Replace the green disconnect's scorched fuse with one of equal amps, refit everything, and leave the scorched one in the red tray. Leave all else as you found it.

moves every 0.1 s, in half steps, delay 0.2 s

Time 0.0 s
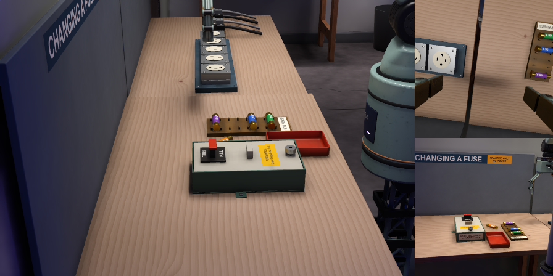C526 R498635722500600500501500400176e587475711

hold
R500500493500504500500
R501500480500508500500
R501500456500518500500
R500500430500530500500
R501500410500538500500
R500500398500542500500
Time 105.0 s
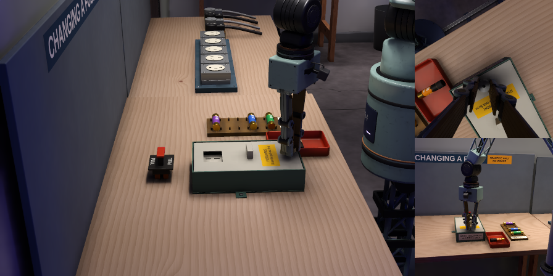C526 R549671585500600500429500429026e595488632

R500500500498582501500
R500500500498582501500
R500500500500582500500
R500500500500582500500
R500500500498576501500
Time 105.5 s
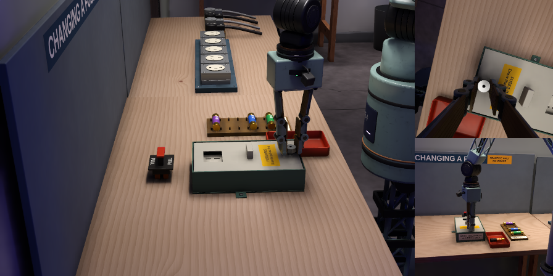C526 R550671585500600500400500499026e594488632

R500500500500562500500
R500500500500542500500
R500500500500520500500
hold
hold
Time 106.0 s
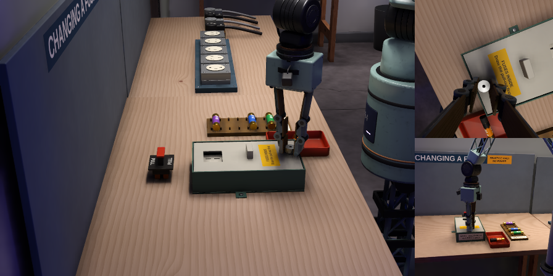C526 R550671585500600500414500552026e594488632

R500500500500500500514
hold
hold
hold
R500500500500498500500
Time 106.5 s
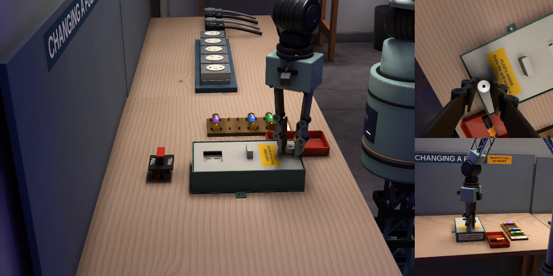C526 R550671585500600500415500553040e594488632

R500500500500482500500
R500500500500462500500
R500500500500440500500
R500500500500426500500
R500500500500420500500
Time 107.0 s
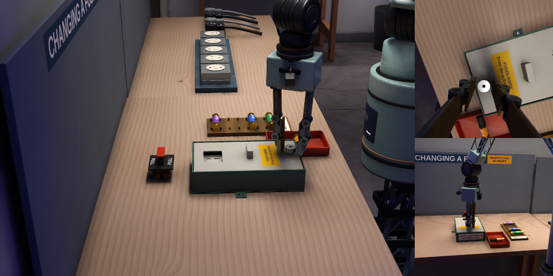C526 R550671585500600500404500528040e594488632

R500500500500418500500
R500500500500418500500
R500500500500418500500
R500500500500418500500
R500500500500418500500
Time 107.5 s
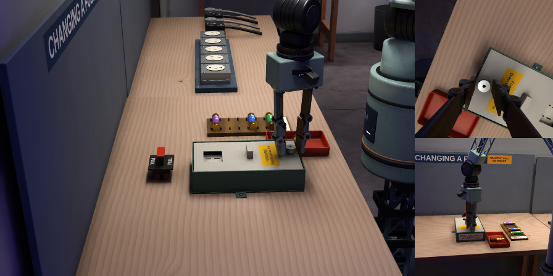C526 R550671585500600500411500454040e594488632

R500500500500418500500
R500500500500418500500
R500500500500418500500
R500500500500418500500
R500500500500418500500
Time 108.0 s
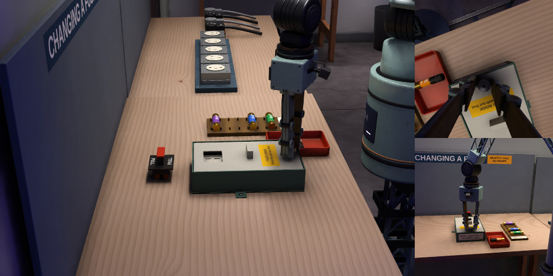C526 R550671585500600500468500405040e595488632

R500500500500418500500
R500500500500418500500
R500500500500418500500
R500500500500418500500
R500500500500418500500
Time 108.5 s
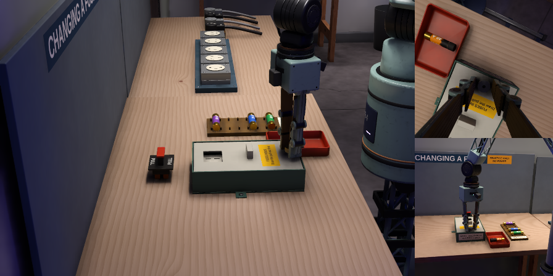C526 R550671585500600500544500410040e595488632

R500500500500420500500
R500500500500418500500
R500500500500418500500
R500500500500418500500
R500500500500418500500
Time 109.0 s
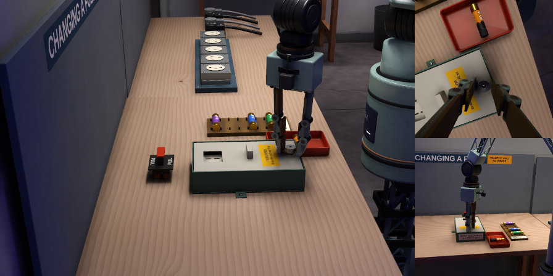C526 R550671585500600500591500459040e595488632

R500500500500418500500
R500500500500418500500
R500500500500418500500
R500500500500418500500
R500500500500418500500
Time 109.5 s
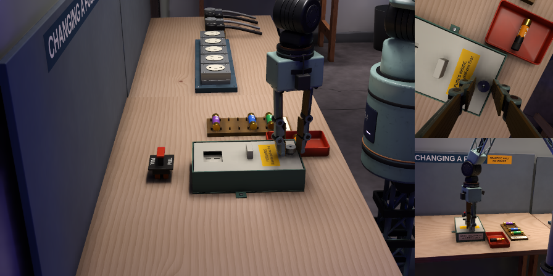C526 R550671585500600500591500541040e594488632

R500500500500418500500
R500500500500418500500
R500500500500420500500
R500500500500420500500
R500500500500418500500
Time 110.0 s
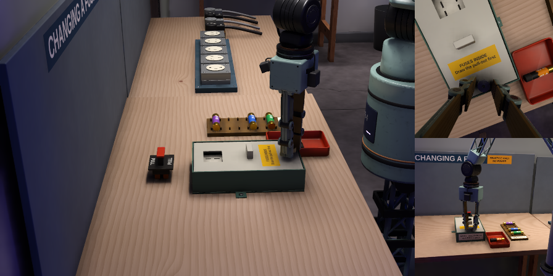C526 R550671585500600500537500593040e594488632

R500500500500418500500
R500500500500418500500
R500500500500422500500
R500500500500434500500
R500500500500454500500
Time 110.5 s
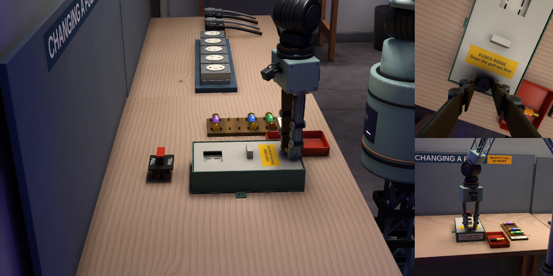C526 R550671585500600500463500593040e595488632

R500500500500476500500
hold
hold
R500500500500502500482
hold
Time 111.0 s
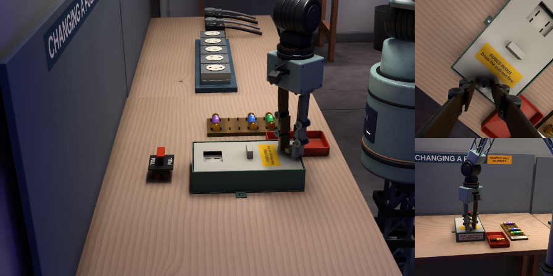C526 R550671585500600500443500582040e595488632

hold
hold
hold
hold
R500500500500506500495
R500500500500524500500
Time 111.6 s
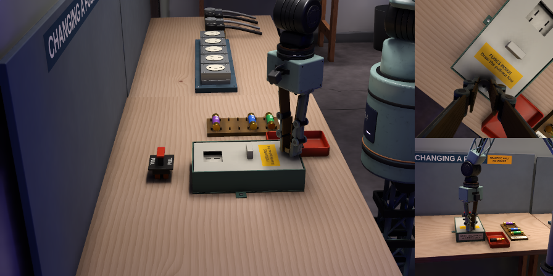C526 R550671585500600500444500583025e595488632

R500500500500544500500
R500500500498564501500
R500500500498576501500
R500500500500582500500
R500500500500582500500
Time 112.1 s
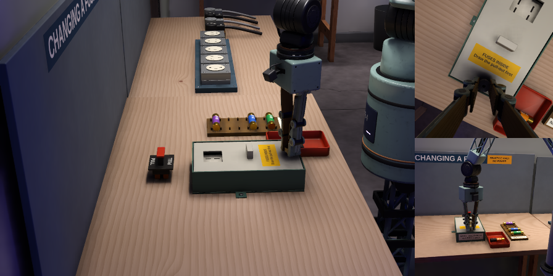C526 R550671585500600500471500596025e595488632

R500500500500582500500
R500500500500582500500
R500500500500582500500
R500500500500582500500
R501500502500582500500
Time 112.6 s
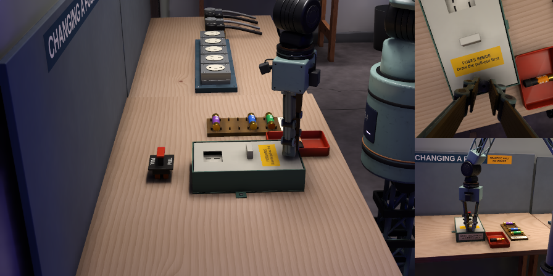C526 R550671585500600500553500585025e594488632

R501500502500582500500
R501500502500582500500
R501500502500582500500
R501500502500582500500
R501500502500582500500
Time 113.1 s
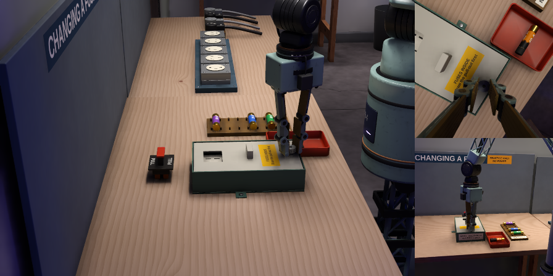C526 R550671585500600500597500524025e594488632

R501500502500582500500
R501500502500582500500
R501500502500582500500
R501500502500582500500
R501500502500582500500
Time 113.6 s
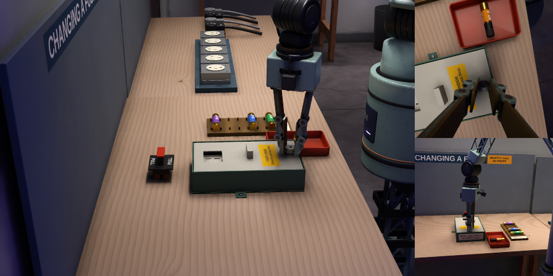C526 R549671585500600500590500457025e594488632

R501500502500582500500
R501500502500582500500
R501500502500582500500
R503500501500582500500
R503500501500582500500
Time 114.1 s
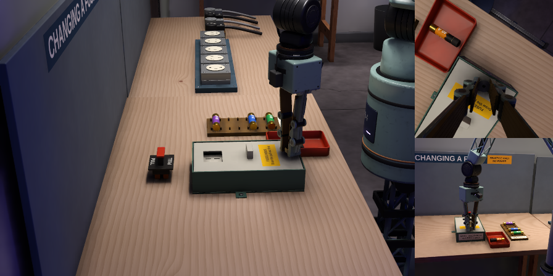C526 R549671585500600500527500404025e594488632

R503500501500582500500
R503500501500582500500
R503500501500582500500
R503500501500582500500
R502500499500582500500
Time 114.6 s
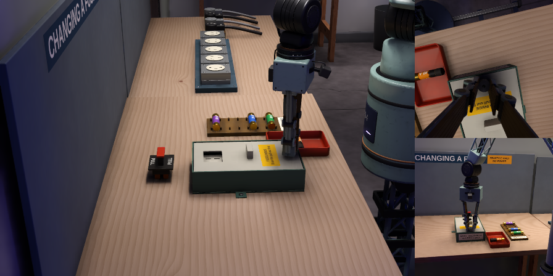C526 R549671585500600500459500409025e594488632

R502500499500582500500
R502500499500582500500
R502500499500582500500
R502500499500582500500
R500500500499582498500
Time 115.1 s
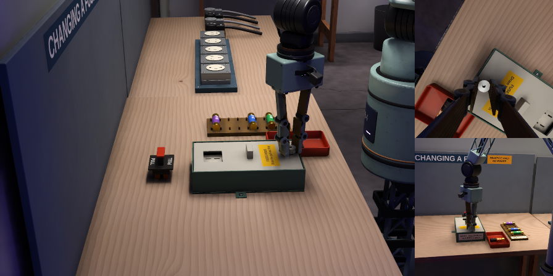C526 R550671585500600500407500463025e595488632

R500500500500580500500
R500500500500574500500
R502500499499560498500
R500500500500540500500
R500500500500518500500
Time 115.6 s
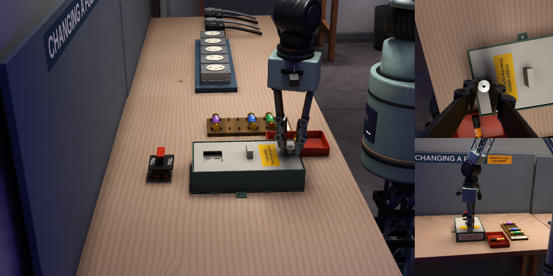C526 R550671585500600500409500541025e594488632

hold
hold
R500500500500500500515
hold
hold
hold
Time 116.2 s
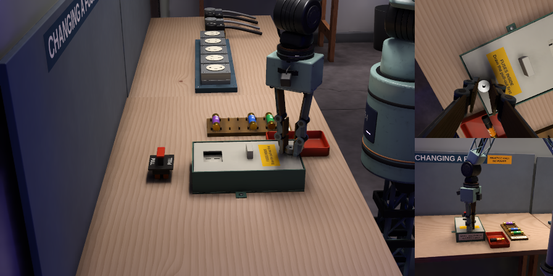C526 R550671585500600500415500553027e594488632

hold
hold
R500500500500496500500
R500500500500480500500
R500500500500460500500
R500500500500440500500
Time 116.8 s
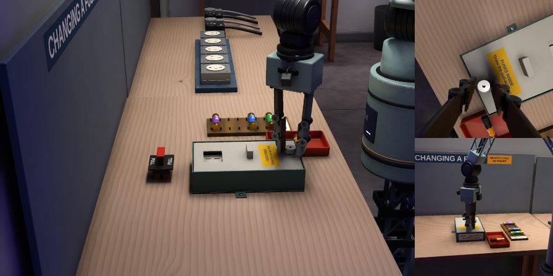C526 R550671585500600500413500550040e594488632

R500500500500426500500
R500500500500420500500
R500500500500418500500
R500500500500418500500
R500500500500418500500
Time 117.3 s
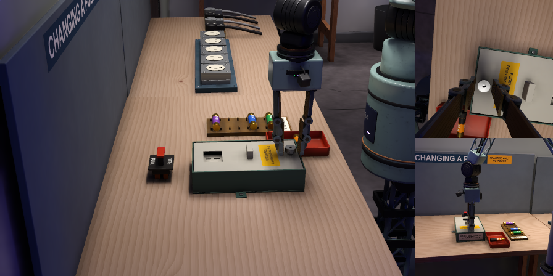C526 R550671585500600500402500482040e595488632

R500500500500418500500
R500500500500420500500
R500500500500420500500
R500500500500418500500
R500500500500418500500
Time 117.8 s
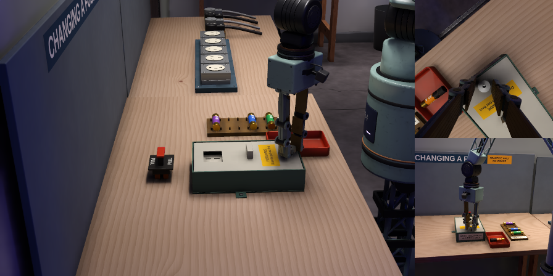C526 R550671585500600500441500419040e595488632

R500500500502420499500
R500500500502420499500
R500500500500418500500
R500500500500418500500
R500500500500420500500
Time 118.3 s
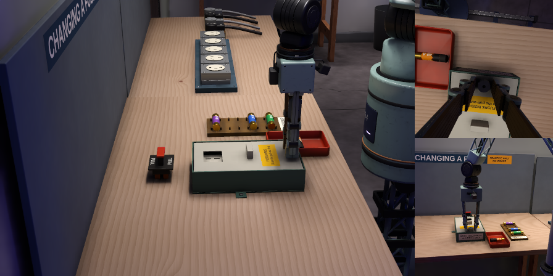C526 R550671585500600500514500401040e594488632

R499500498500418500500
R500500500500418500500
R500500500500420500500
R500500500500420500500
R500500500500418500500
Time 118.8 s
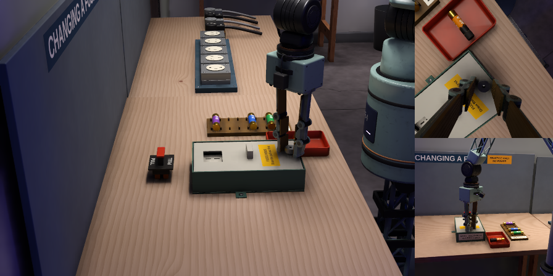C526 R550671585500600500574500432040e594488632

R500500500500418500500
R500500500500418500500
R500500500500420500500
R500500500500420500500
R500500500500418500500
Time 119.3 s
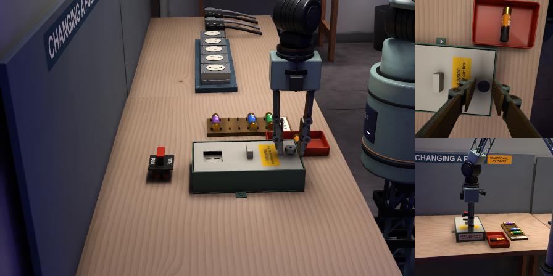C526 R550671585500600500600500502040e594488632

R500500500500418500500
R500500500500418500500
R500500500500420500500
R500500500500420500500
R500500500500418500500
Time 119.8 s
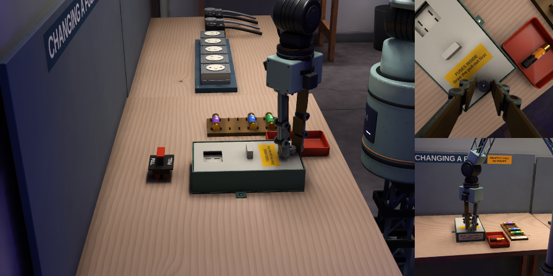C526 R550671585500600500565500576040e594488632

R500500500500418500500
R500500500500420500500
R500500500500426500500
R500500500500438500500
R500500500500458500500
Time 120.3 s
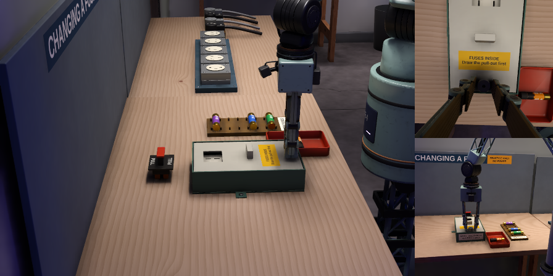C526 R550671585500600500496500600040e594488632

R500500500500480500500
R500500500
hold
R500500500500502500482
hold
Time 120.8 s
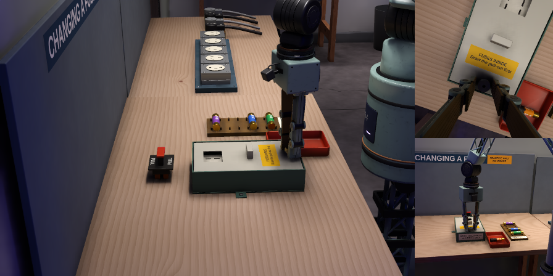C526 R550671585500600500476500597040e594488632

R500500500
hold
R500498500500510500500
R500498500500528500500
R500498500500548500496
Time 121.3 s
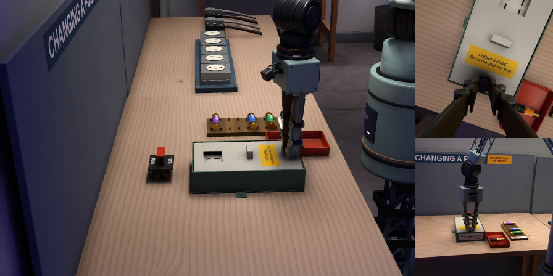C526 R550671585500600500480500598025e594488632

R500498500500568500500
R500498500500578500500
R500498500500582500500
R500498500500582500500
R500498500500582500500
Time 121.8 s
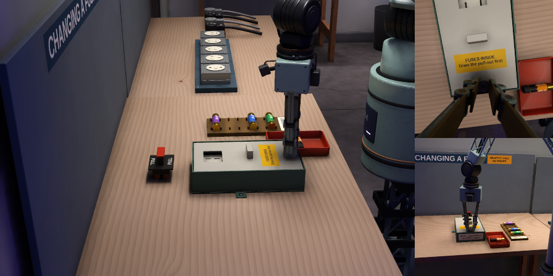C526 R550671585500600500540500592025e594488632

R500498500500584500500
R501498502500584500500
R501498502500582500500
R501498502500582500500
R501498502500582500500
